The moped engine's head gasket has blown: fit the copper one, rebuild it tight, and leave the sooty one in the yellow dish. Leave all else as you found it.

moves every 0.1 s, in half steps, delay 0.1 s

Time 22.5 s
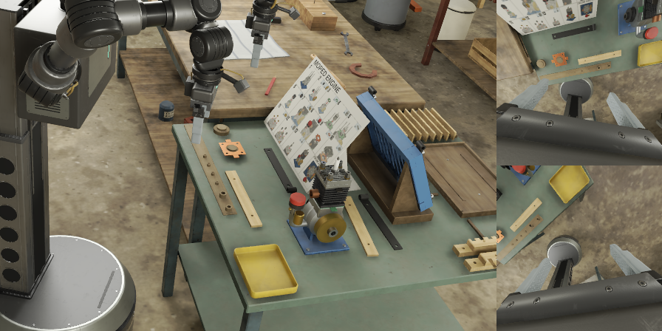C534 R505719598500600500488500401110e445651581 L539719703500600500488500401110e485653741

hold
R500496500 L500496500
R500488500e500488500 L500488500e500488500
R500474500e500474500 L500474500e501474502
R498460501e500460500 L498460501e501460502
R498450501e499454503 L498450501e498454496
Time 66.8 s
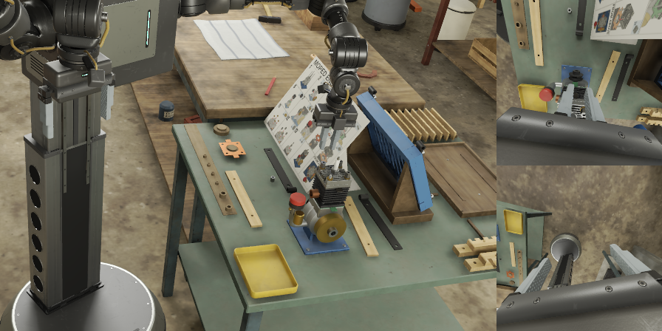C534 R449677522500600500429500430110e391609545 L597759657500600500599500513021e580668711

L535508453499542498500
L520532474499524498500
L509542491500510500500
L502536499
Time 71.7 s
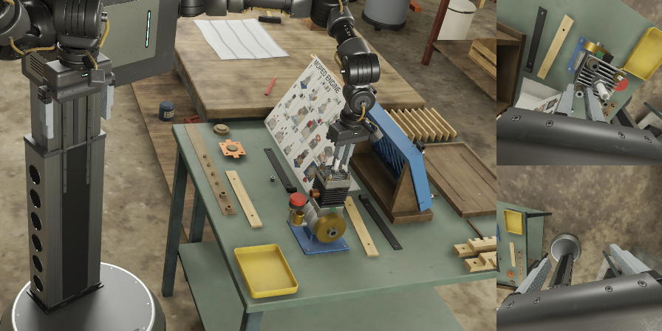C534 R449677522500600500429500430110e391609545 L604763647500600500409500459021e581670697

L498500501500626500500
L500500500500626500500e499494498
L500500500500626500500e500502500
L500500500500626500500
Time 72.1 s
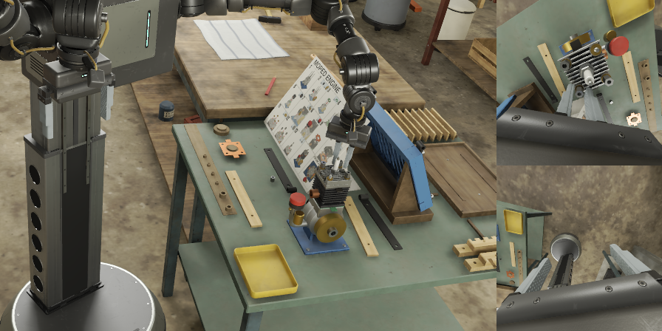C534 R449677522500600500429500430110e391610545 L604764646500600500410500544021e580667697

L500500500500626500500e500500500
L500498500500626500500
L498500501500626500500e501504502
L498500501500626500500
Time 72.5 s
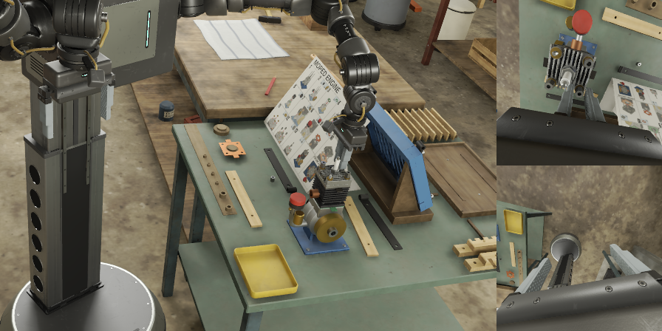C534 R449677522500600500429500430110e391610546 L604763646500600500475500597021e580667696

L498500501500626500500e501506502
L500498500500626500500
L500500500500626500500e500502500
L502500499500626500500
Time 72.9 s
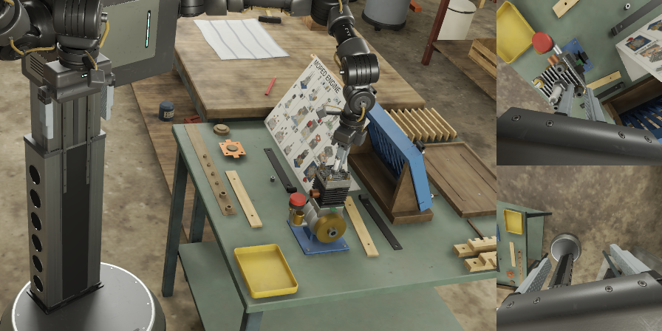C534 R449677522500600500429500430110e391610545 L604763646500600501567500574021e580667696

L500500500500626500500e501504506
L500498500498626501500
L499500503498626501500e501504506
L500500500500626500500
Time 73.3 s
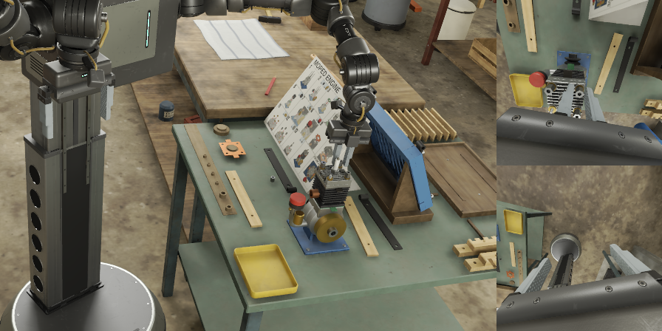C534 R449677522500600500429500430110e391609545 L604764646500600500600500508021e580668696

L500500500500618500479e500502500
L500500500500578500500
L500500500500532500500
hold
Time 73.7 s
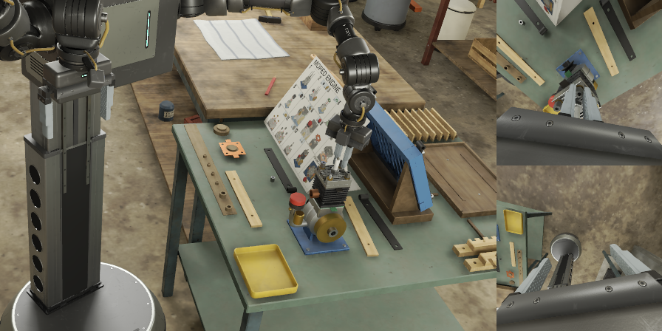C534 R449677522500600500429500430110e391610546 L604764646500600500583500444013e580668696

L500500500500492500500
L500500500500452500500
L500500500500406500500
L500500500500380500500
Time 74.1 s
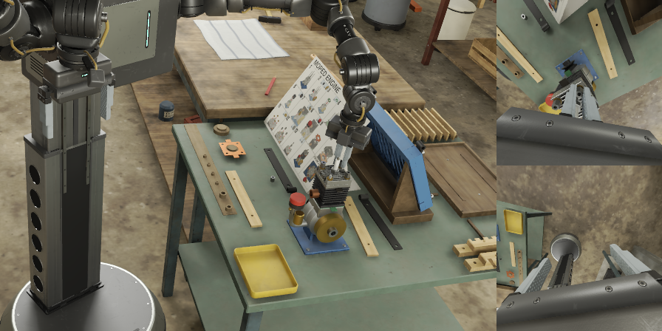C534 R449677522500600500429500430110e391610546 L604764646500600500592500462012e580668696

L500500500500376500500
L500500500500374500500
L500498500500374500500e500502500
L500500500500374500500
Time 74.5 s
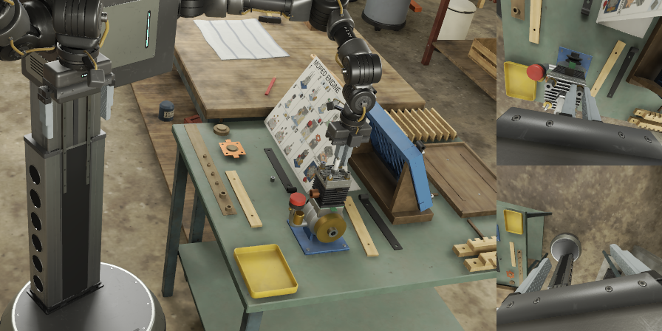C534 R449677522500600500429500430110e391610546 L604764646500600500589500545012e581673698

L500500500500374500500e500496500
L500500500500372500500
L500500500500374500500e499494498
L500500500500374500500
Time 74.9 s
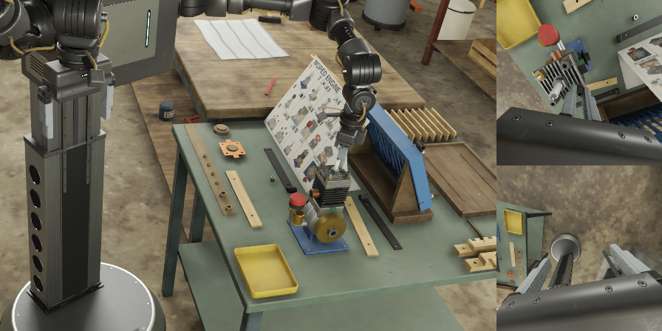C534 R449677522500600500429500430110e391609545 L604764646500600500522500598012e581673698

L500500500500374500500e500500500
L500498500500374500500e500498500
L500498500500374500500
L500500500500372500500e500498500
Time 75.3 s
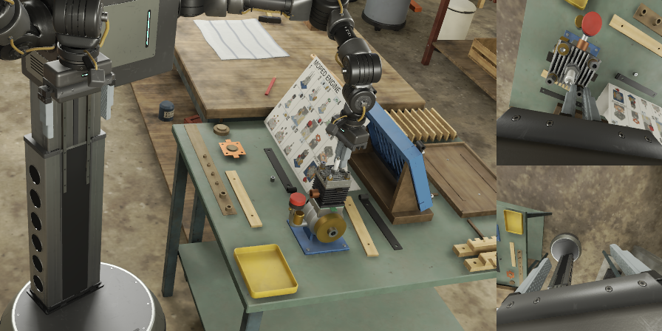C534 R449677522500600500429500430110e391609545 L604763646500600500440500580012e581672698

L500500500500374500500
L500500500500374500500e500500500
L500500500500374500500e499496498
L500498500500374500500
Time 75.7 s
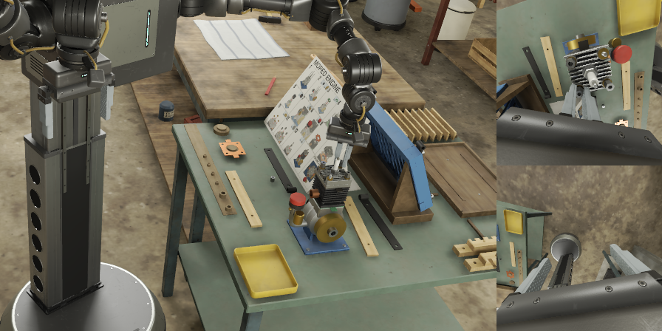C534 R449677522500600500429500430110e390609545 L604763647500600500400500505012e581673699

L500498500500374500500e500498500
L500500500500374500500
L500500500500372500500e500492500
L500500500500372500500
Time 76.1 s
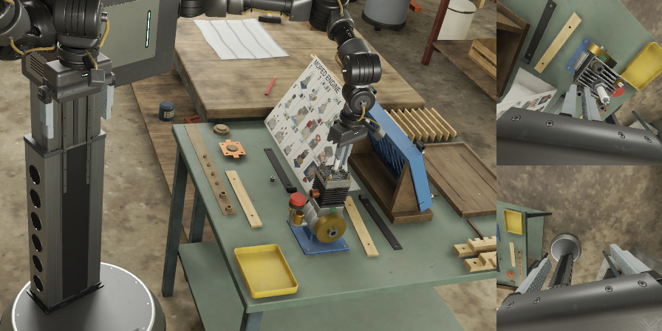C534 R449677522500600500429500430110e391609546 L604763647500600500432500427012e581673698

L500500500500382500500
L500500500498422501500
L500500500498466501500
hold
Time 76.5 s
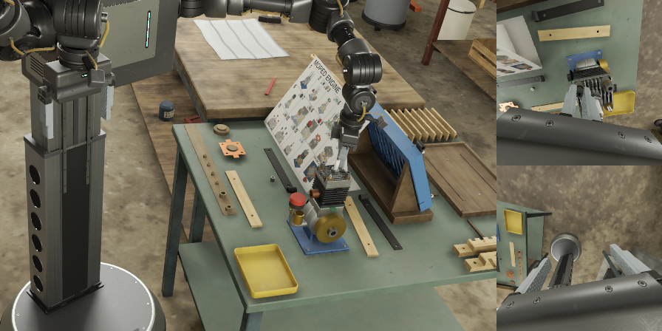C534 R449677522500600500429500430110e391610546 L604763647500600500492500400012e581674699

hold
hold
L500500500500500500510
L500500500500500500509
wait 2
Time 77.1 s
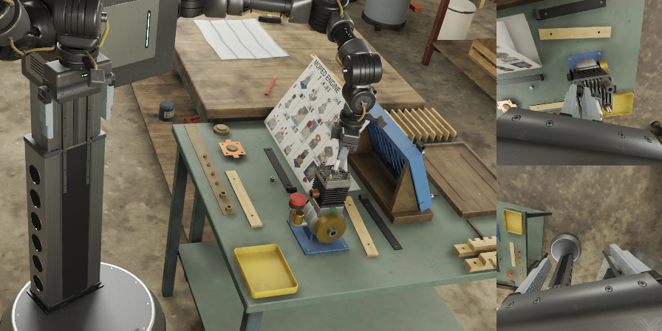C534 R449677522500600500429500430110e391610546 L604763646500600500493500400018e581674699

L500500500500526500500e500488500
L500498500500574500500
L500498500500610500500
L498500501500624500500
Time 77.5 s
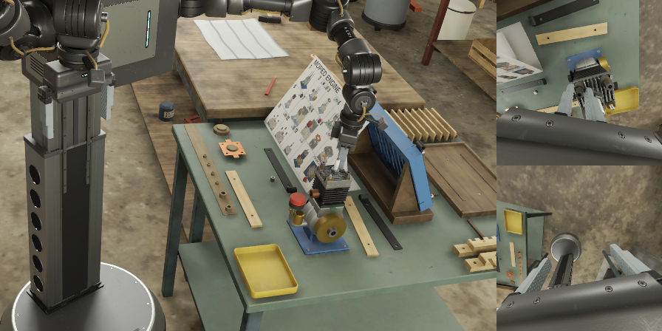C534 R449677522500600500429500430110e391609545 L604763646500600500472500404021e581673698

L500500500500626500500e498478496
L499498498500628500500
L499500498500626500500
L498500501500626500500
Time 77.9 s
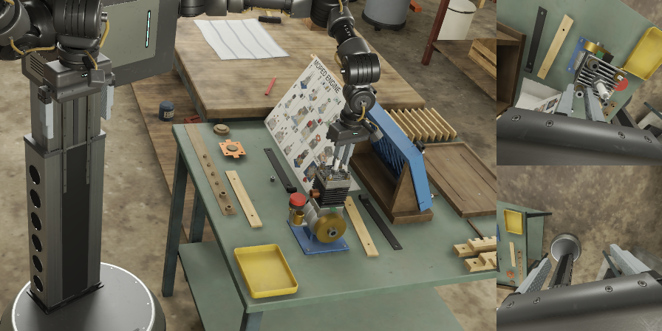C534 R449677522500600500429500430110e391609545 L604763647500600500409500459021e580669697

L501500502500626500500
L500498500500626500500e500500500
L500500500500626500500
L500500500500628500500e501506502
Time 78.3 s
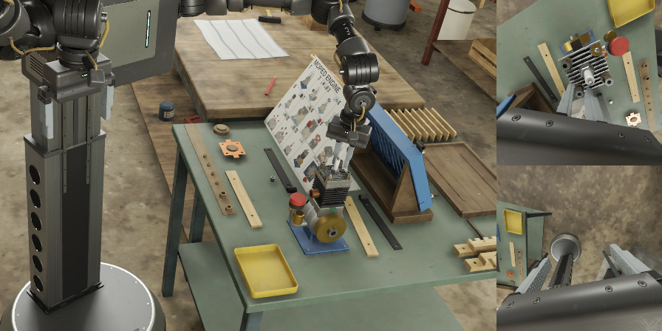C534 R449677522500600500429500430110e391609545 L604763646500600500410500543021e580667696

L500500500500626500500
L498500501500624500500
L500498500500626500500e499496498
L500498500500626500500
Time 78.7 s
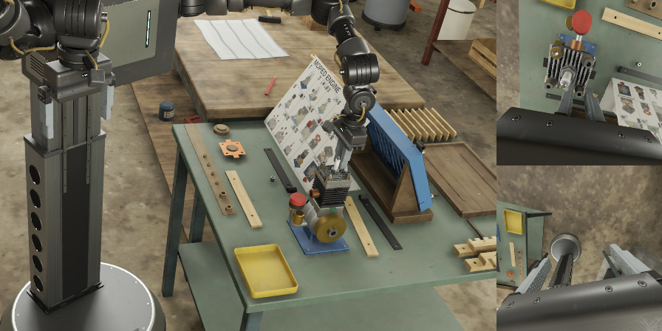C534 R449677522500600500429500430110e391609545 L604763646500600500475500597021e580667696

L500500500500626500500e501506506
L500500500500626500500
L501502502500626500500e501504506
L500500500500628500500
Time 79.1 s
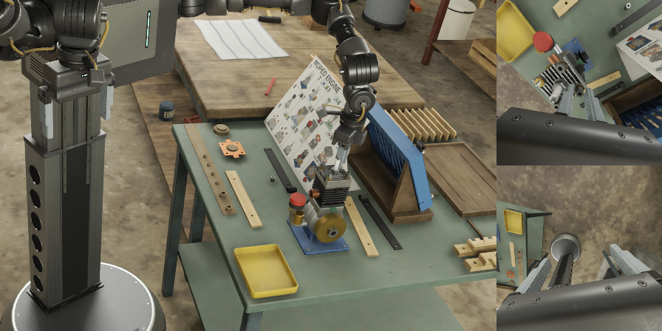C534 R449677522500600500429500430110e391610546 L604763646500600500558500582021e580667696

L498500501500626500500e501504506
L499498498500626500500
L500500500500626500500e501506502
L500500500500628500500
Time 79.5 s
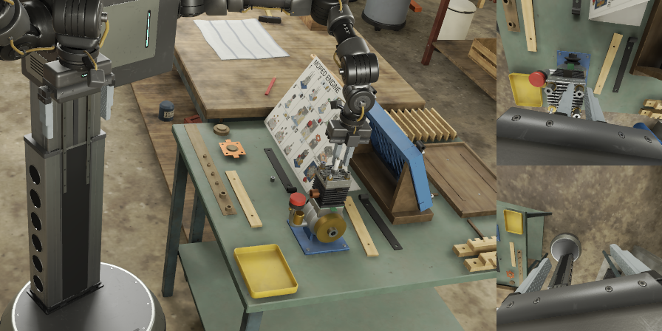C534 R449677522500600500429500430110e391609545 L604763646500600500600500508021e580667696

L499500503500602500479
L501498502500556500500
L500500500
hold
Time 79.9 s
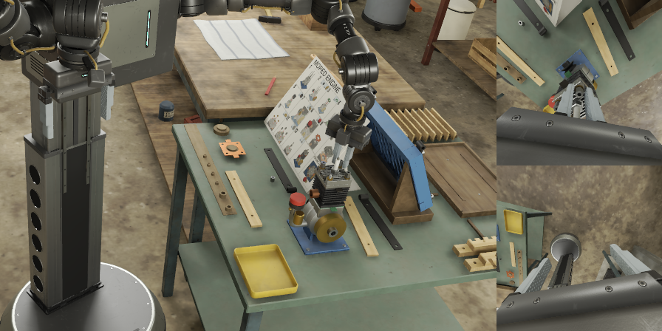C534 R449677522500600500429500430110e391609545 L604763647501600500583500444021e580666696

hold
hold
hold
hold
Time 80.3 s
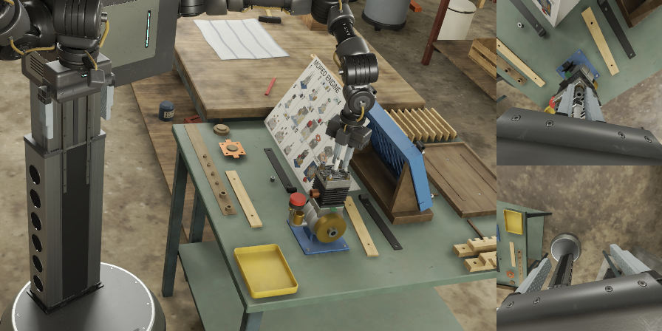C534 R449677522500600500429500430110e391609545 L604763647500600500582500443013e580667696

hold
hold
L500498500500474500500
L500498500500428500500
L500498500500390500500
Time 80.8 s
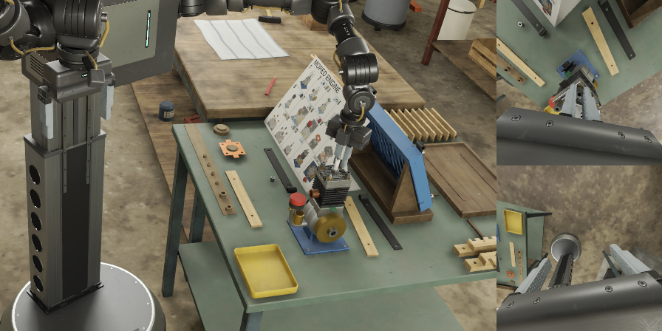C534 R449677522500600500429500430110e391609545 L604763647500600500585500448012e580667696

L500498500500374500500
L500498500500374500500
L500498500500374500500
L500498500500374500500e501508506
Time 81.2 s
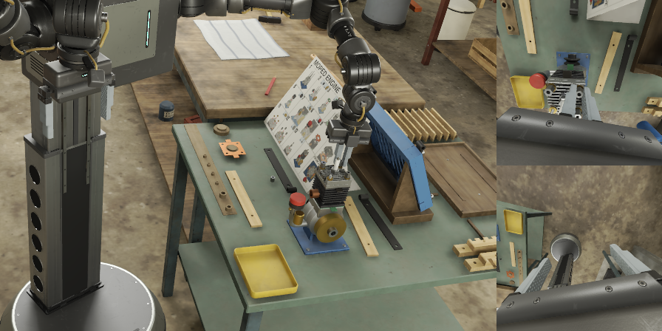C534 R449677522500600500429500430110e391609545 L604763647500600501597500526012e581671698

L500498500500374500500
L500498500500374500500e500500500
L500498500500374500500e500494500
L500498500500374500500
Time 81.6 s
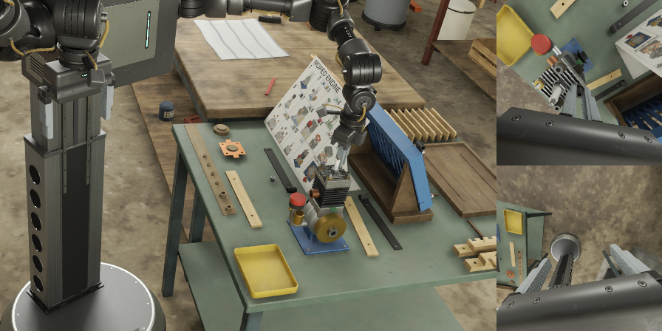C534 R449677522500600500429500430110e391610546 L604763647500600500543500590012e581673698

L500498500500374500500e499494498
L500498500500372500500
L500498500500374500500e499492498
L500498500500374500500
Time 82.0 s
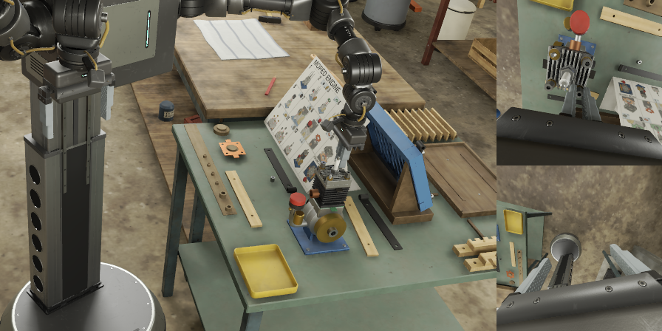C534 R449677522500600500429500430110e391610545 L604763646500600500458500591012e581672698

L500498500500374500500e500500500
L500498500500374500500e500500500
L500498500500372500500e500498500
L500498500500372500500e499496498
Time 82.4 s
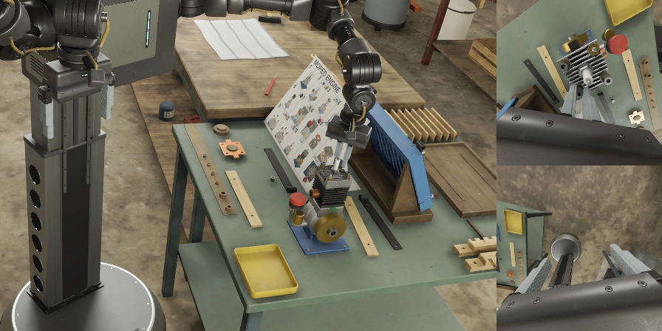C534 R449677522500600500429500430110e391609545 L604763646500600500404500527012e581672698

L500498500500374500500
L500498500500374500500e500500500
L500498500500374500500e500500500
L500498500500374500500
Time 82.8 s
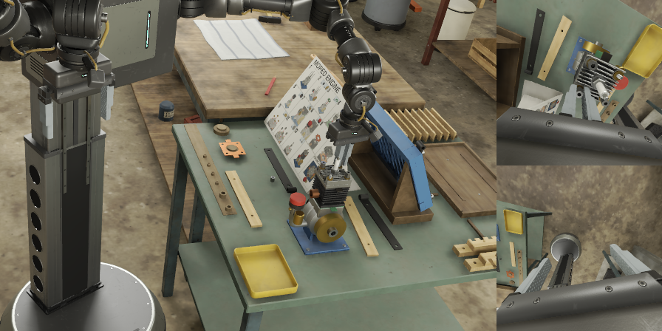C534 R449677522500600500429500430110e391610546 L604763646500600500418500443012e581673699

L500498500500374500500
L500498500500400500510
L500498500500446500509
hold
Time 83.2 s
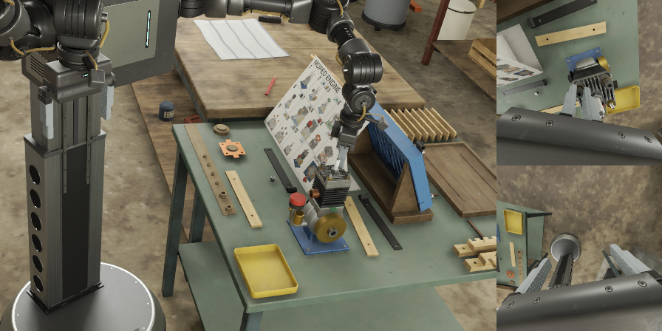C534 R449677522500600500429500430110e391610545 L604763646501600500485500401012e581675699

L498500501
L498500501501526502500e500488500
L498500501500572500500
L500500500500610500500
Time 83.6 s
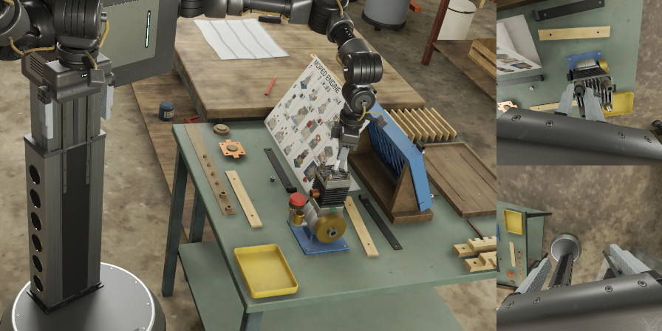C534 R449678522500600500429500430110e391610546 L604763646500600500481500402021e581674699

L500500500500624500500
L500500500500626500500e499480494
L500498500500626500500
L500500500500626500500
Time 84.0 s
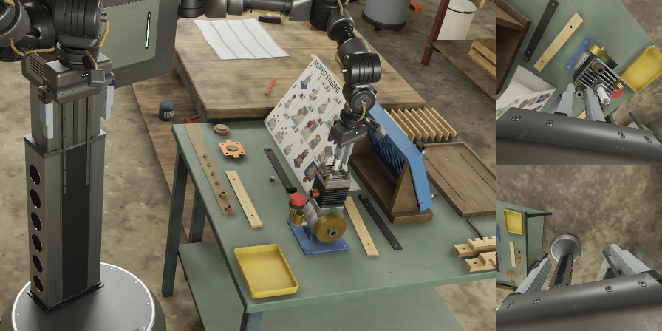C534 R449677522500600500429500430110e391610546 L604763647500600500420500440021e581672698

L500502500500626500500e497478490
L500500500500626500500
L500498500500626500500e499492498
L498498501500628500500
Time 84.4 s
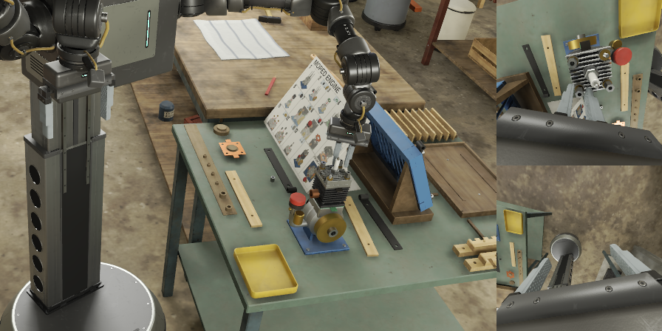C534 R449677522500600500429500430110e391609545 L604763646500600500403500522021e580667696

L498500501500626500500e500500500
L500500500500626500500
L500500500500626500500e500502500
L500498500500626500500
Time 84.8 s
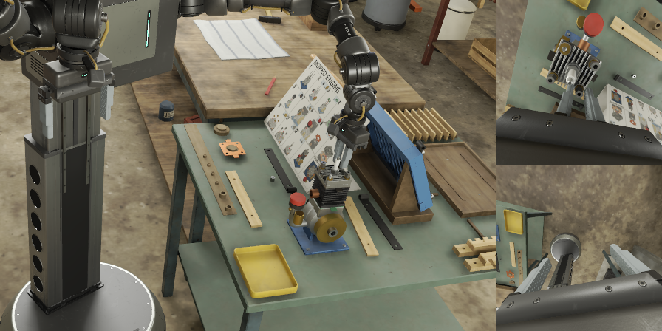C534 R449677522500600500429500430110e391609545 L604763647500600500455500589021e580667696

L500500500500626500500e501506506
L500500500500626500500
L501500502500626500500e501504506
L500500500500628500500
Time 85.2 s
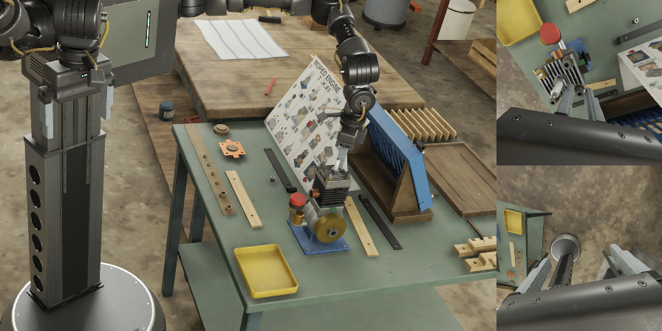C534 R449677522500600500429500430110e391610545 L604763646500600500539500592021e580667696

L498500501500626500500e501504506
L500500500500628500500
L500500500498626501500e500500500
L500498500498628501500
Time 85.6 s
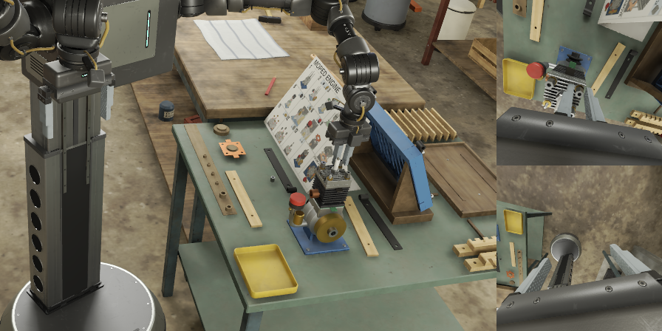C534 R449677522500600500429500430110e391610545 L604763647500600501596500529021e580667696

L498500501500626500500e500500500
L500500500500600500479e501506502
L500500500500552500500
L500500500500516500500
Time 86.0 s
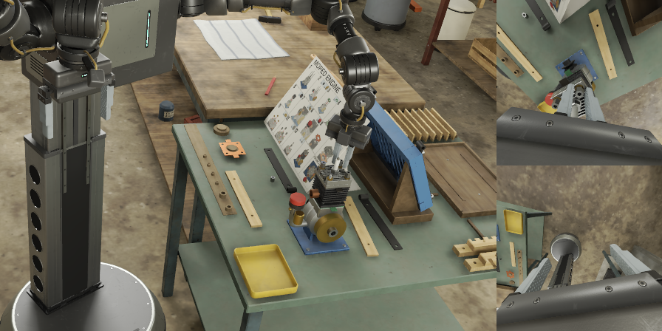C534 R449677522500600500429500430110e391610545 L604763646500600500586500450018e580667696

hold
hold
hold
L500500500500452500500
L500500500500404500500
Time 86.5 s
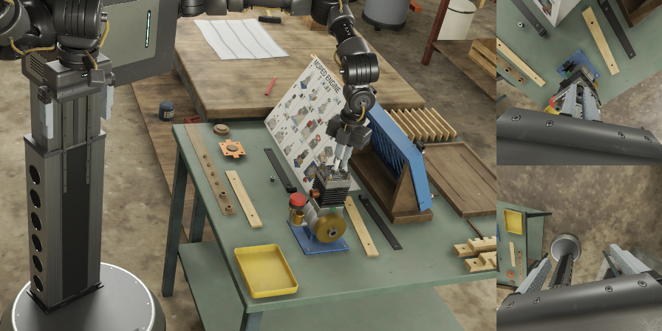C534 R449677522500600500429500430110e391610545 L604763646500600500584500445012e580668697

L500500500500376500500
L500500500500374500500
L500500500500374500500
L500500500500374500500e500504500
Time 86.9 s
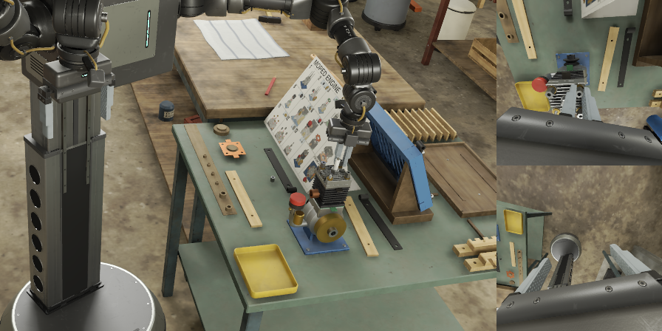C534 R449677522500600500429500430110e391610545 L604763646500600500599500515012e581671698

L500498500500374500500
L500498500500374500500e499494498
L500500500500372500500
L500500500500372500500e500496500
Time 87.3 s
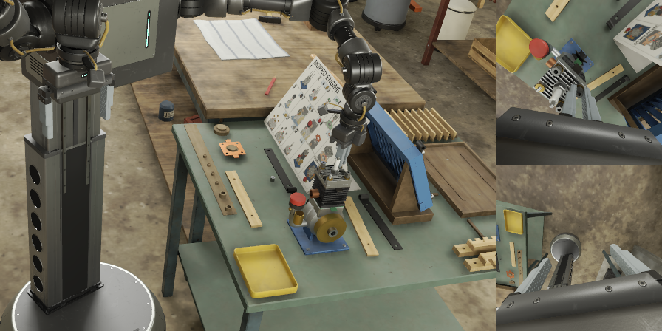C534 R449677522500600500429500430110e391610546 L604763646500600500553500585012e581672698

L500500500500372500500e500494500
L500500500500374500500
L500500500500374500500e500500500
L500498500500374500500
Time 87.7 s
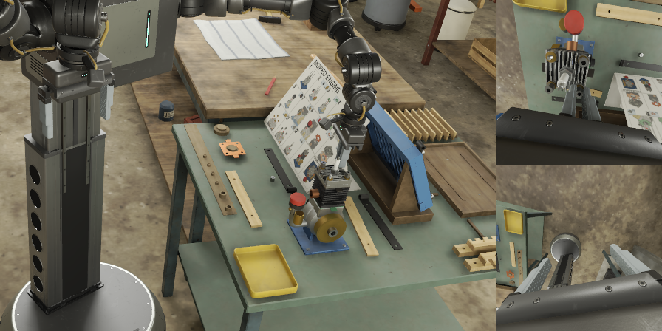C534 R449677522500600500429500430110e391610545 L604763646500600500468500595012e581672698

L500498500500374500500e500498500
L500498500500374500500e500498500
L500500500500374500500e500498500
L500500500500374500500e500498500
